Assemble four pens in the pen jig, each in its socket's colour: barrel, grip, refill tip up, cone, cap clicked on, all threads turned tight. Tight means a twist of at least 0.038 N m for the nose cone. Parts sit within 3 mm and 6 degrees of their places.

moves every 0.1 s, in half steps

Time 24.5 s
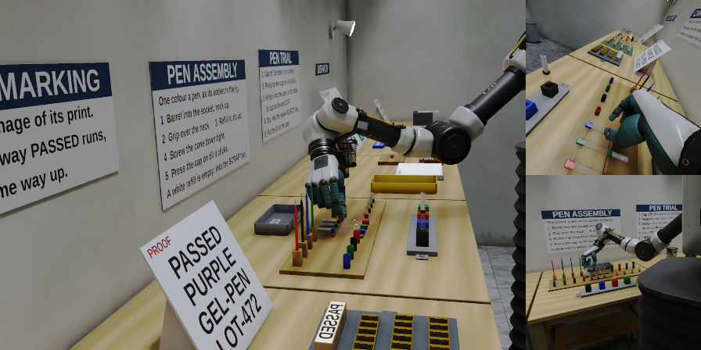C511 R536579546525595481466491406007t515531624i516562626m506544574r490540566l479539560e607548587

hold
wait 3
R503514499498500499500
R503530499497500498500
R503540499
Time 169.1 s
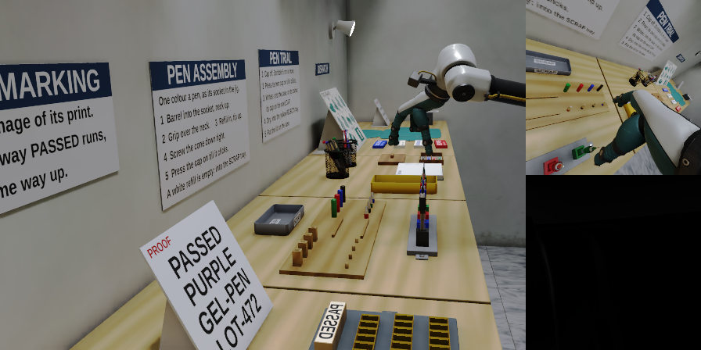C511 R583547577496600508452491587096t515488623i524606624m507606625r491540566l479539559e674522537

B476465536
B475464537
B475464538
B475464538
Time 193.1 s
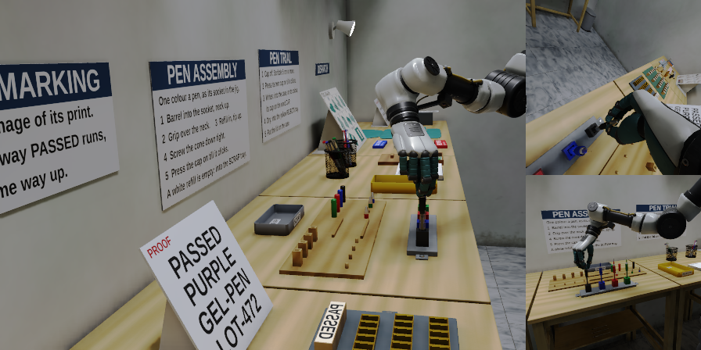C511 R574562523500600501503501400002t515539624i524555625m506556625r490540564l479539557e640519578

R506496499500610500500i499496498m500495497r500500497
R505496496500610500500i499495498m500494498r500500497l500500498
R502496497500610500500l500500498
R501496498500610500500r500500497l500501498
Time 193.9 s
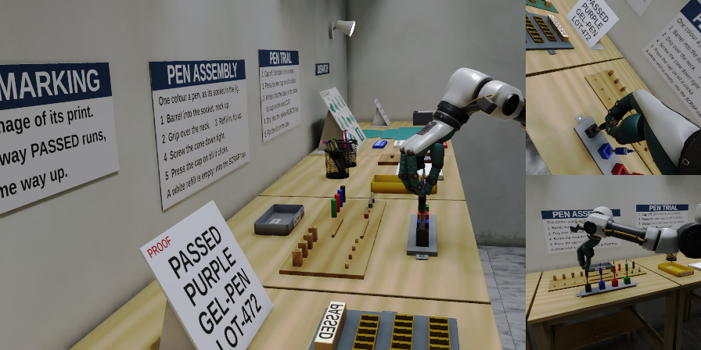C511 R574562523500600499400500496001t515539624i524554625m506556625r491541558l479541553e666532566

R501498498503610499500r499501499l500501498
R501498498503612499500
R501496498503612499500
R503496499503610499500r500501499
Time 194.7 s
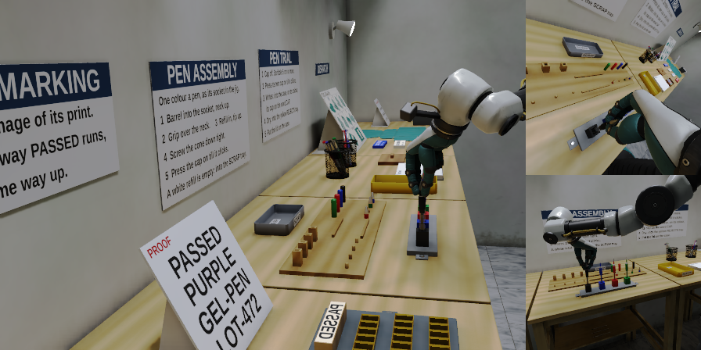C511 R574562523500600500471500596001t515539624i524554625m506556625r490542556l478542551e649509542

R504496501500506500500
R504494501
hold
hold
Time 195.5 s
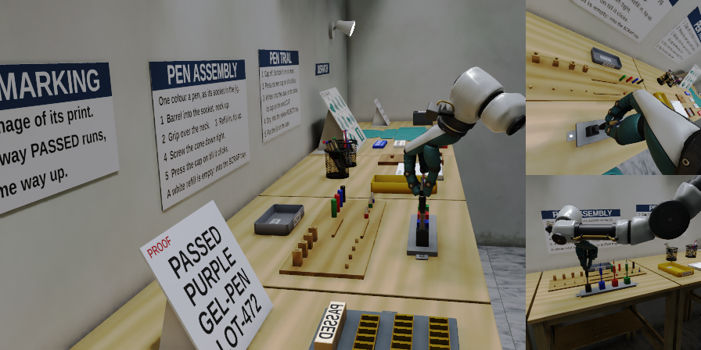C511 R574562523501600500433500575005t516536624i524556625m506557625r490542556l478542551e657518547

R503496499500390500500t500496500i500505500m500505500
R502496501500388500500m500504500
R502496501500388500500t500498500i500503500r500500503l500499503
R502498501499388502500r500499504
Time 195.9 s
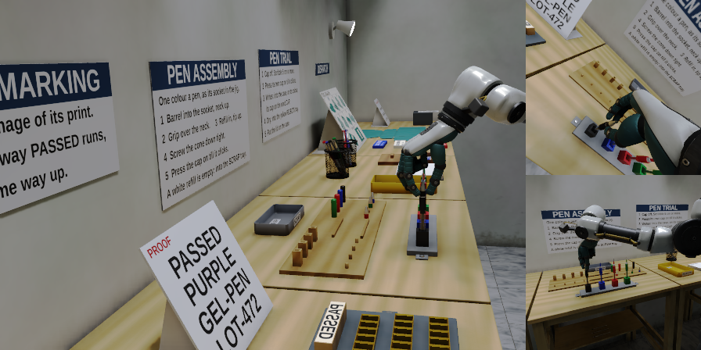C511 R574562523501600500400501505013t515533624i524560625m506561625r490542558l478541552e666529560

R503496499499386502500r500497505l501498506
R503496499499386502500t500499500i500501500r500499505
R503496499500386500500r500499504l500500503
R503498499500386500500r500501503l500500502
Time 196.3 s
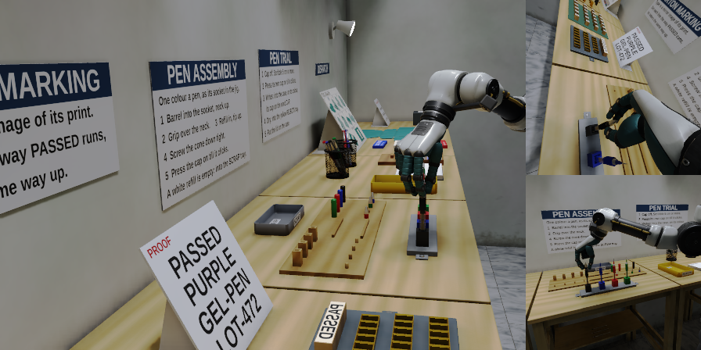C511 R574562523500600501420500440014t515532624i524561625m506562625r490540563l479540557e661532575

R501496498498386499500r500500502l500500502
R503496499499388497500r500500502
R503496499499388497500
R503496499499388497500
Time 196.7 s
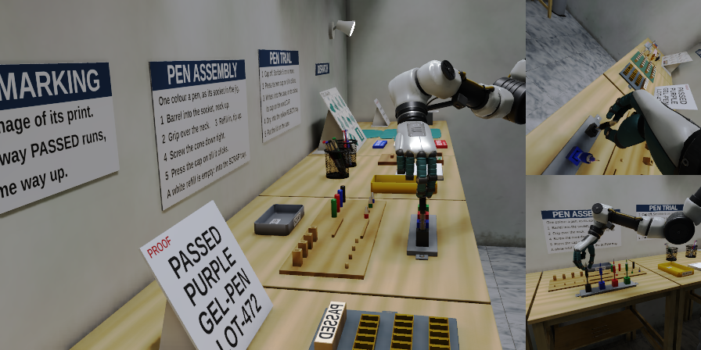C511 R574562523499600501498501400014t515532624i524562625m506562625r490540566l478540559e646524581

R501494498499396497500
R503492499498406499500
R506492499498436499500
R506494499498470499500
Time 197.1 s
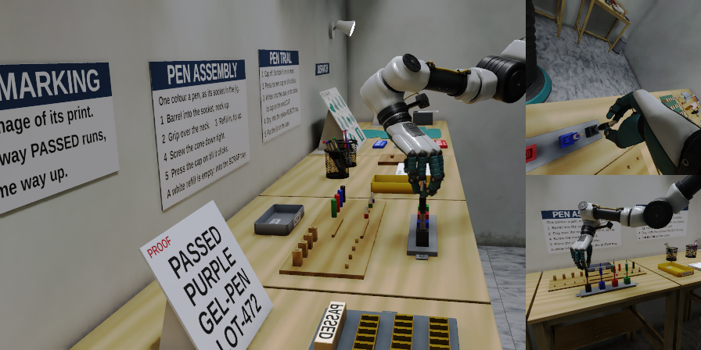C511 R574562523500600500551500414014t515532624i524562625m506562625r490540566l479540559e633510570

hold
R503496502
R503496502
Rt500504500i500496500m500495500
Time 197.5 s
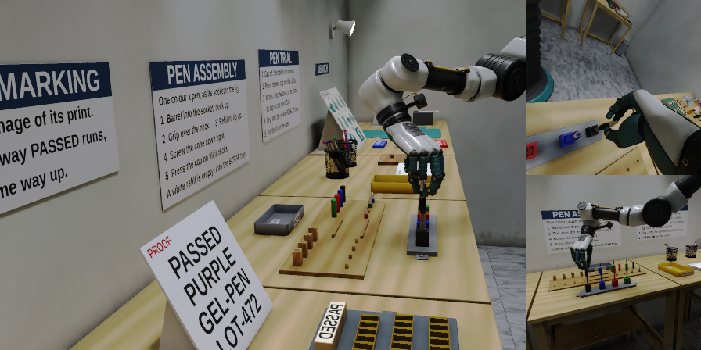C511 R574561523500600499552499415014t515532624i524561625m506561625r490540566l479540559e633509569

R503498499502504501500
R503498499502506501500t500504500i499496500m500495500
R503498499500508500500t500504500i499496500m500495500
R502496501500506500500t499504500i500496500m500495500
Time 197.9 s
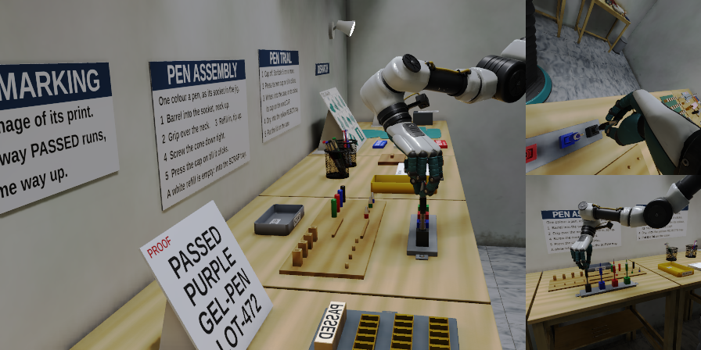C511 R574562523500600500549500413006t516536624i524557625m506556626r490540566l479540559e633510570

R503496502500506500500t499499500i500496500m500499500
R503496499500514500500t500503499i500499500m500499499
R503498499500538500500t501508497i499499499m500497498r500500499l500500499
R503498499500564500500t501513496i499498498m500495497r500500497l500500497
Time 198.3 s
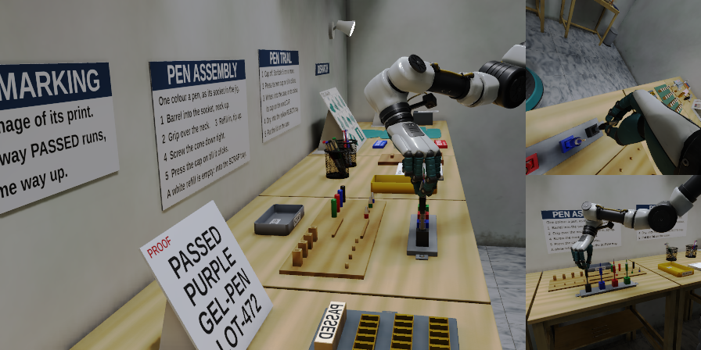C511 R574562523500600500531500405003t515537624i524555625m506555625r490540565l478540559e635513573

R504498501500588500500t501512496i499496498m500494497l501500497
R506496499500602500500i499495498r500500497
R506496499500608500500r500500497l501501498
R504496498499610502500l500501498
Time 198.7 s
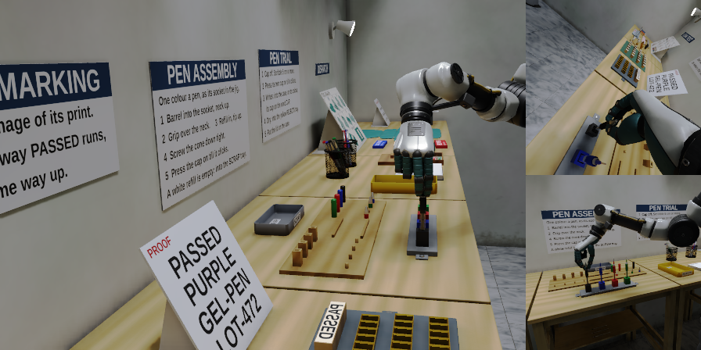C511 R574562523501600500471500404002t515538624i524556625m507554625r490540562l479540556e649526582

R502496497501612503500t502510497r500500497l500500498
R502496497502612501500r500500497l500500498
R502496497500610500500
R501498498502610501500r500501498l500501498
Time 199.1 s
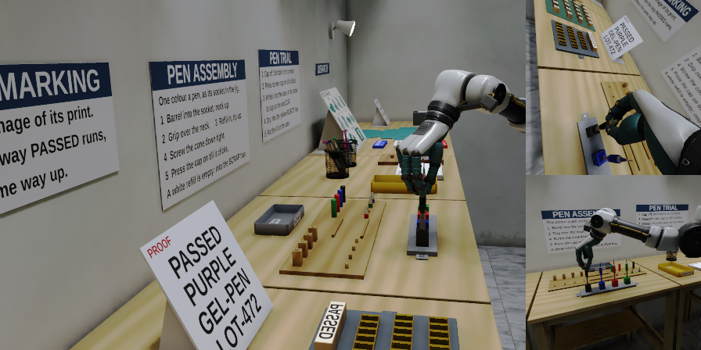C511 R574562523500600499412500453002t515538624i524556625m507554625r490540559l479540553e663532573

R501498498503610499500
R503498499503610499500
R501498498503612499500r499501499l500501499
R502498497503612499500
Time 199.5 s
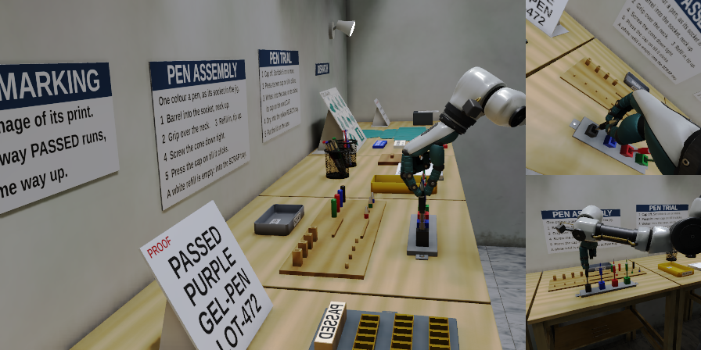C511 R574562523500600499408501538002t515538624i524556625m507554625r490541557l478542552e666528558

R502496497503610499500
R503496499503610499500r500501499
R503494499501604498500
R503494499501590498500
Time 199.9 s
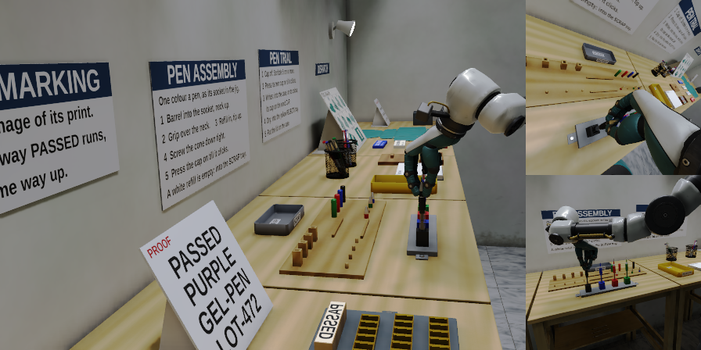C511 R574562523500600499458501591002t515538624i524556625m507554625r490542556l478542551e654515545

R503494502502554501500
R503494502502520501500
hold
hold
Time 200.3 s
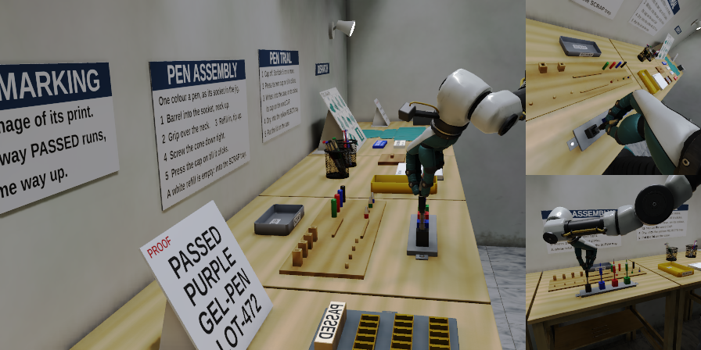C511 R574562523500600500474500596002t515538624i524556625m507554625r490542556l478542551e649508542

hold
R503496499500470500500t501506498i499497499m500497499
R503496499500440500500t500501500i500499500m500499500
R506498499500414500500t500498500i500502500m500502500
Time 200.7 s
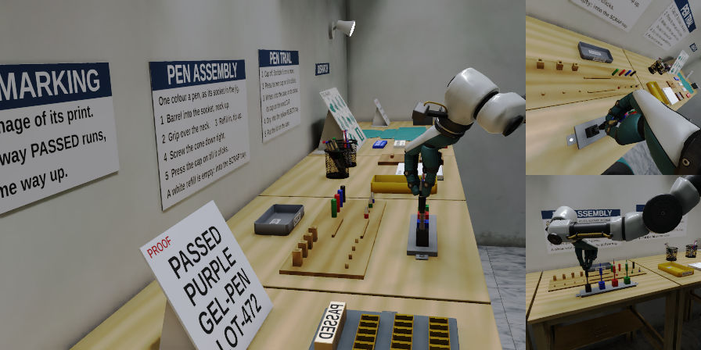C511 R574562523501600500448500586004t516537624i524556625m507555625r490542556l478542551e653514544

R503496499500396500500t499496500i500504500m500504500
R504496501500390500500t499496500i500505500m500505500
R502496501499388502500i500503500
R502498501499386502500m500504500r500500503l501498502
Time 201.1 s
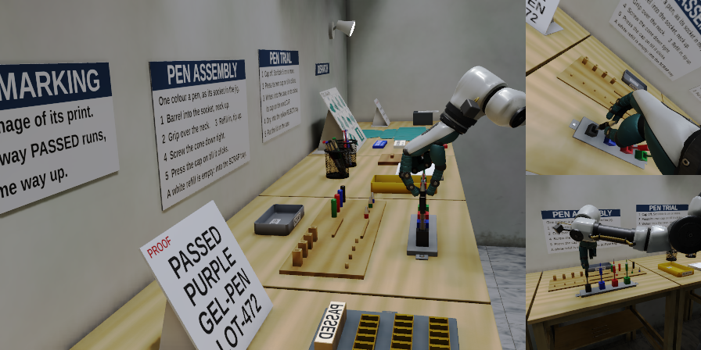C511 R574562523501600500406501534012t515533624i524561625m507559625r490542556l478542551e665527556

R502498501500388500500t500499500r500499504l500499503
R503496499500388500500r500497505l501498506
R501496498499386502500i500501500r500499505l500499504
R501496498499386502500r500499504
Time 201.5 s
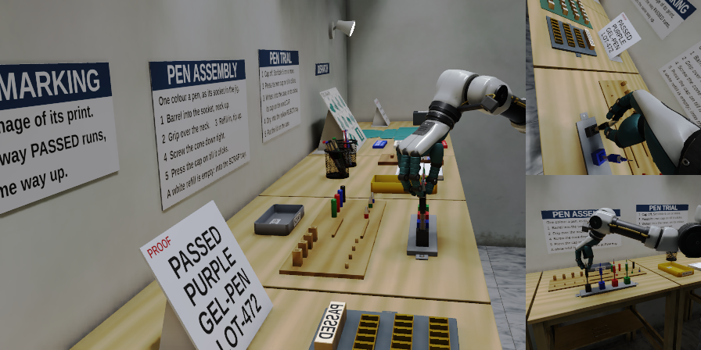C511 R574562523499600501415500447014t515532624i524561625m507562625r490540562l478540557e663532571

R503496499498388499500r500501503l500500502
R504496498499388497500r500500502
R503496499499386497500r500500502
R503496499499386497500l500500501
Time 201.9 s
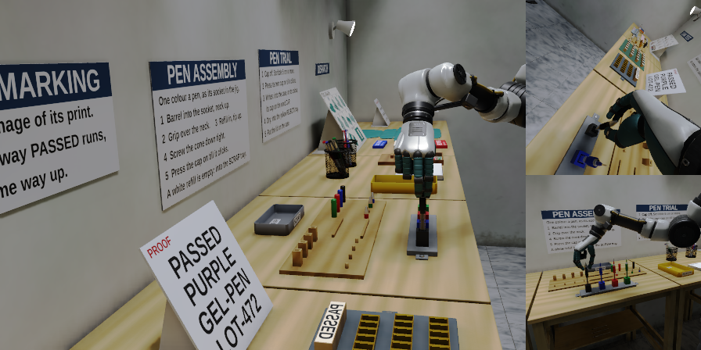C511 R574562523499600501478501402014t515532624i524562625m507562625r490540565l478540558e650527581

R502496501498390499500
R503494499498396499500
R503494499499406497500
R504492498499436497500l501499501
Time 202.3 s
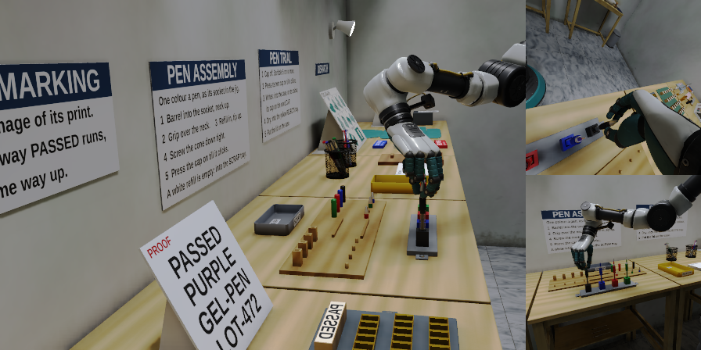C511 R574562523500600500546500411015t515532624i524562625m507562625r490540566l478540559e635513572

R506492499498470499500
hold
hold
hold
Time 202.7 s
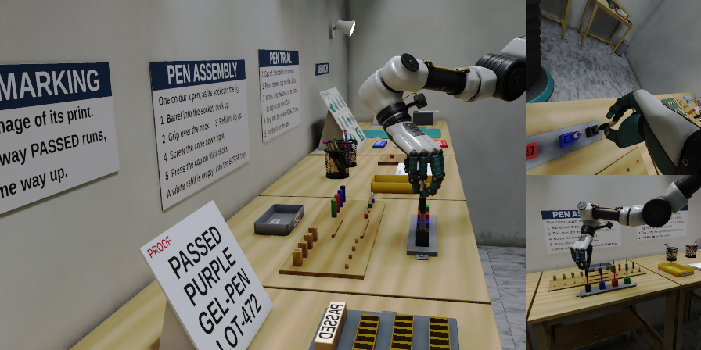C511 R574561523500600499552499415015t515532624i524562625m507562625r490540566l479539560e633509570

hold
R501498498502504501500t500502500i500498500m500498500
R501498498502506501500t500505500i500496500m500495500
R503498499500506500500i500496500
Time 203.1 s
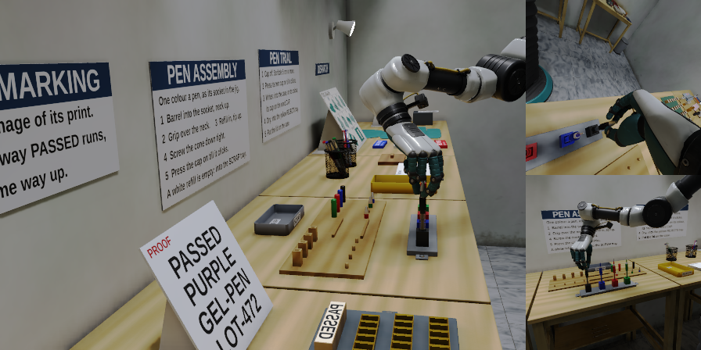C511 R574562523500600500550500413009t515535624i524559625m507559625r490540566l479539560e633509570

R504496501500506500500t500505500i500495500m500495500
R504496501500508500500t500504500i500495500m500495500
R504496501500512500500t500499500i500495500m500497500
R503498499500532500500t500504499i499499500m499499499
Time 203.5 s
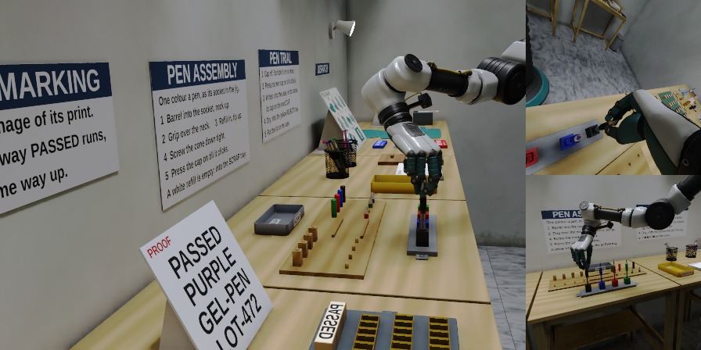C511 R574562523500600500543500410005t515535625i524555626m507555626r490540566l479539560e634511571

R503498499500558500500t501509497i499499499m499498498r500500498l500501498
R503498499500582500500t501514495i499498498m499496497r500500497l501500497
R504498501500600500500i499495498l501500497
R504496501499608502500i498494497m500495498r500500497l501500497
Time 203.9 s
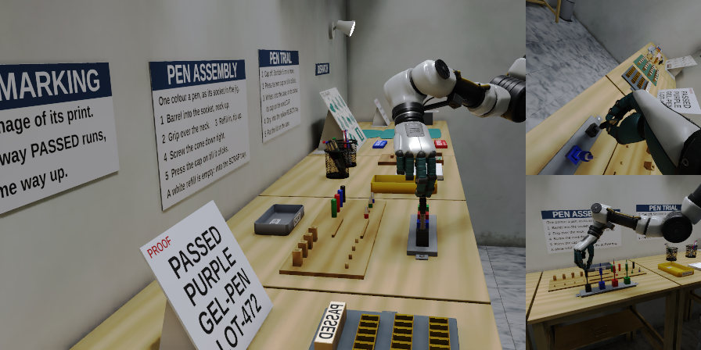C511 R574562523501600500484500401001t514540623i524557625m506555624r490540563l479539557e644523581

R504496498499610502500t502509497i498493497r500500497
R502496497502610501500l500500498
R502496497502612501500i499494498r500500497l500500498
R502496497502612501500
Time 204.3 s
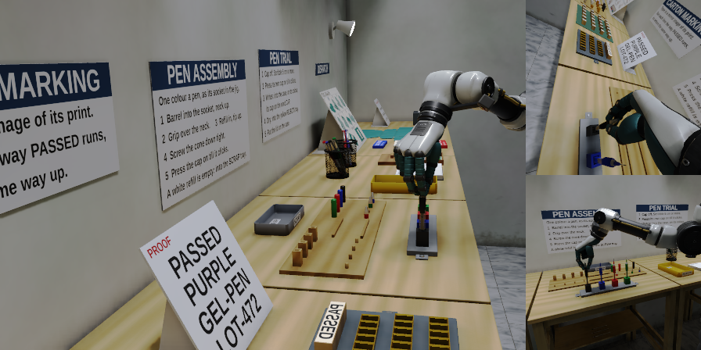C511 R574562523500600500419500442001t514539624i524556625m506554625r490540560l479539554e660531577

R501498498502610501500r500501497l500501498
R501498498502610501500
R503498499503612499500
R502496497503612499500r499501499l500501499
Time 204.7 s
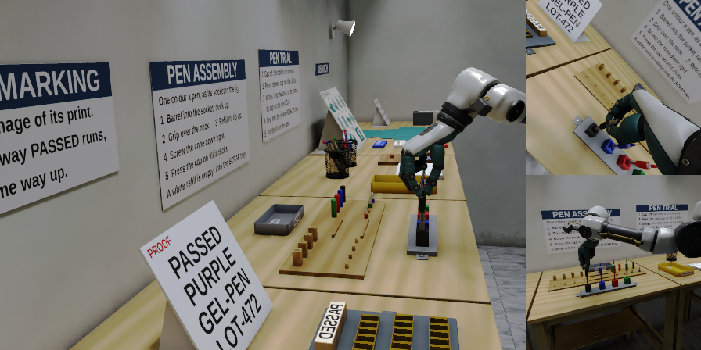C511 R574562523501600499401501516001t514539624i524556625m506554625r490541558l479540552e666530562

R502496497503610499500
R501496498503610499500
R501496498503610499500r500501499l500501499
R503496499502606501500
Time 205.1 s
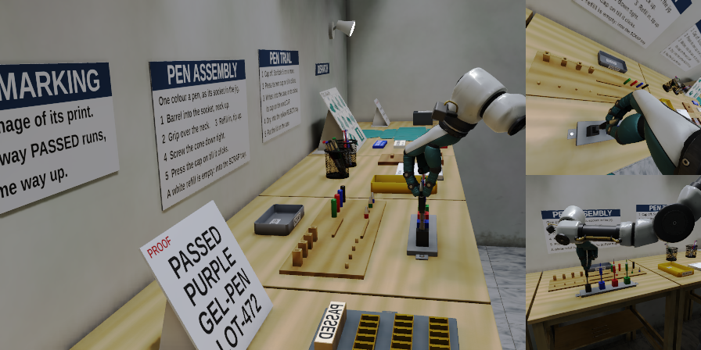C511 R574562523500600500440500580001t514539624i524556625m506554625r490542557l478542551e658520548

R503494499500596500500
R503494502501562498500
R503494502501526498500
Rt503509497m500497499r500501499
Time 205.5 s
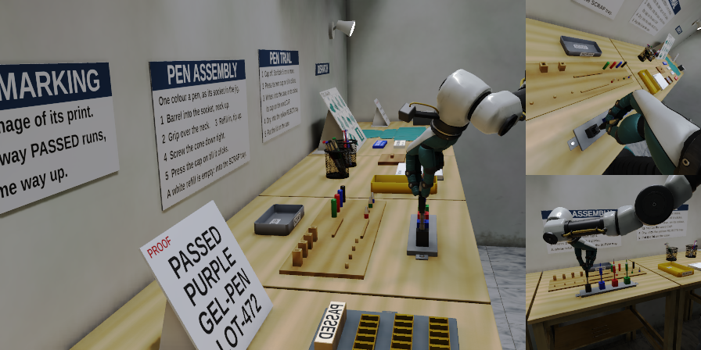C511 R574562523500600500473500596001t514539624i524556625m506554625r490542556l478542551e649508542

hold
hold
hold
R503496499500472500500t502507498i499495499m500498499
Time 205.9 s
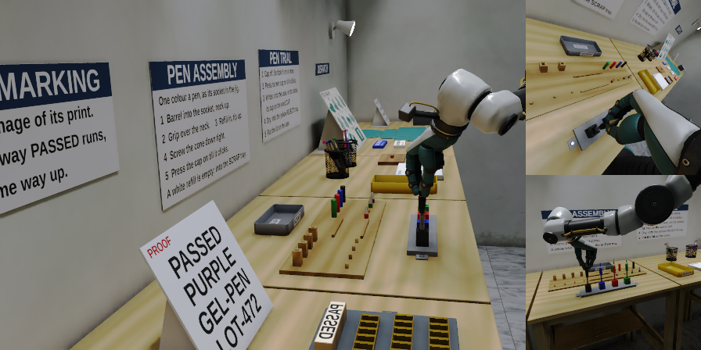C511 R574562523500600500473500596001t515539624i524556625m506554625r490543556l478542551e649508542

R503496499500440500500t501503499i500498499m500499499
R504496501500412500500t500499500i500501500m500501500
R503496499500398500500t499497500i500503500m500503500
R503496499499390502500t499496500i500505500m500505500
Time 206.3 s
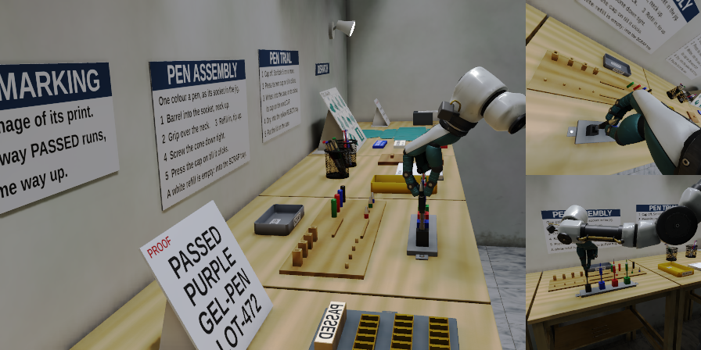C511 R574562523501600500427501568005t515537624i524558625m506555625r490543556l478542551e660522550

R502496501499388502500
R503498502502388501500t500497500i500502500m500504501r500499502l500499501
R503498499502386501500m500503501
R503496499499388502500t500498500r500500505l501498505
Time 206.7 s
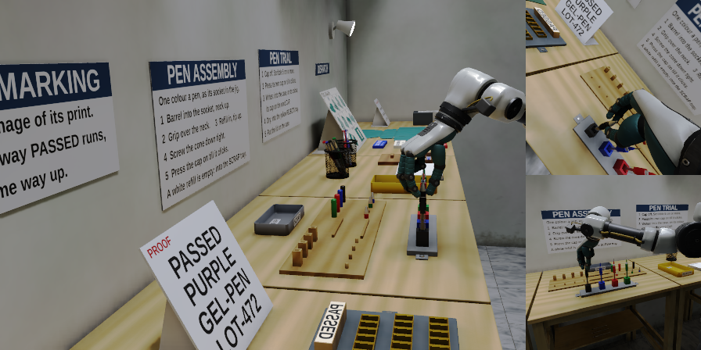C511 R574562523500600501401500485013t515533624i524562625m506561625r490542557l478541552e666531563

R503496499497386501500r500499504l501499503
R503496499498386499500i499500500r500499507l501499506
R503496499500386500500
R501496498500386500500r500499504l500499504
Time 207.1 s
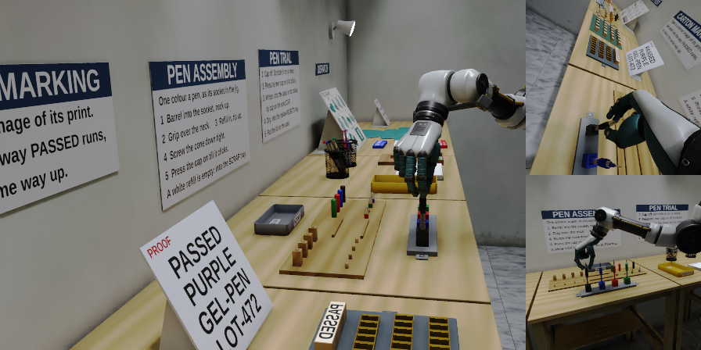C511 R574562523499600501442500418014t515532624i523562625m506562626r490541565l479539558e657531578

R503498499499388497500
R503496499499388497500
R503494499499390497500
R501494498498396499500
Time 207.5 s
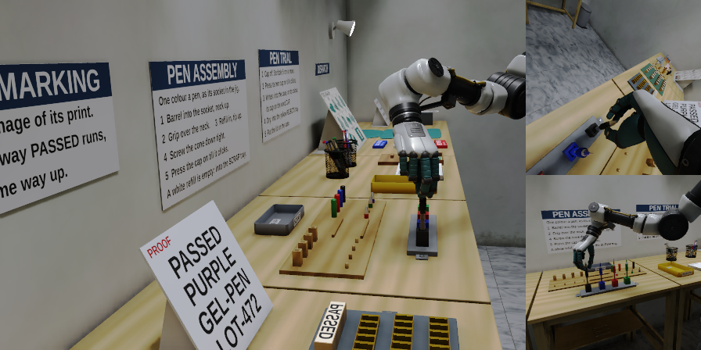C511 R574562523499600501517501401014t515532624i523562625m506562626r490540566l478539559e642520579

R503494499498406499500
R506494499498436499500
R506492499499470497500
hold
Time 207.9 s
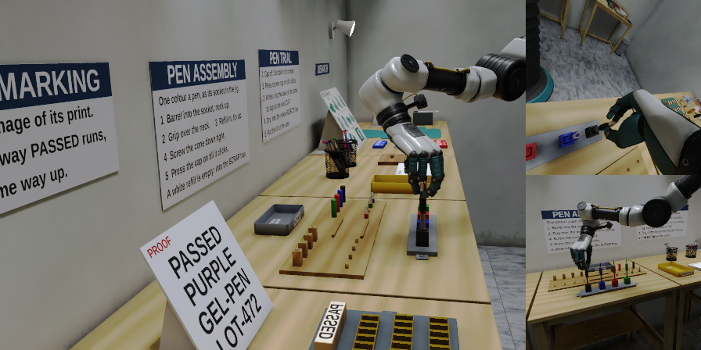C511 R574562523501600500552499415014t515532624i523562625m506562626r490540566l478539559e633509569

R503496502
hold
Rt500504500i500495500m500495500
R503496499501504503500
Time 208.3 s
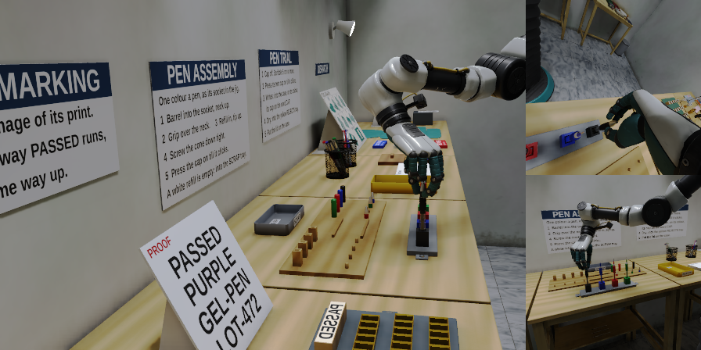C511 R574562523501600500552499415013t515533624i523561625m506561626r490540566l478539559e632509569

R503496499501506503500t500504500i500495500m500494500
R503498502500506500500t500504500i500495500m500494500
R502498501500506500500t500502500i500495500m500494500
R503498499500508500500t500501500i500497500m500498499
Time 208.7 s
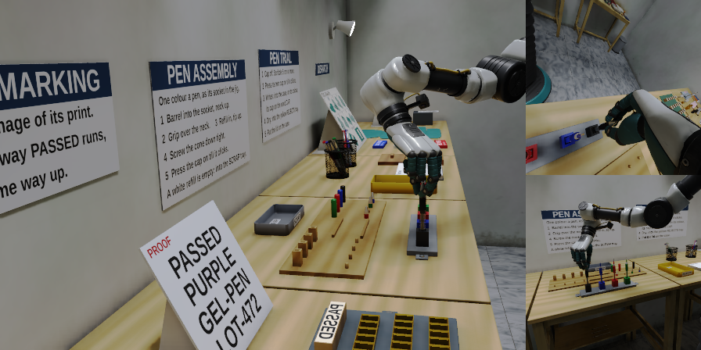C511 R574562523500600500548500412004t515535625i524555626m506554626r490540566l478539559e633510570

R503498499500514500500t501505498i500498499m500498498
R504498501500536500500t501511496i499497498m500497497r500501498l501501498
R504498501500564500500t502513496i499496498m499495498r500500497
R504498501500588500500m499495498l501501497
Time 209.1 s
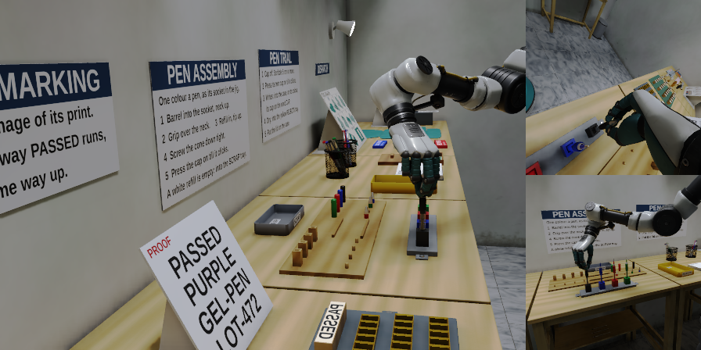C511 R574562523500600500517500401002t515537624i524555625m506554625r490540563l479540558e638517576

R504496501500602500500i499495498r500500497
R504496498500608500500i498494498r500500497l500500498
R503498495499610502500r500500497l500500498
R502498497501610503500
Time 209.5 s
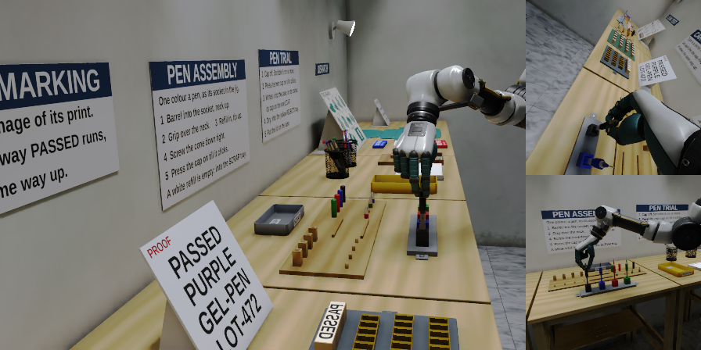C511 R574562523500600500444500417001t515538624i523555626m506553625r490540560l479540555e653528581

R503496499502610501500t501510497r500500497l500501498
R501496498502612501500
R501498498502612501500
R502498497502610501500r500501498l500501498
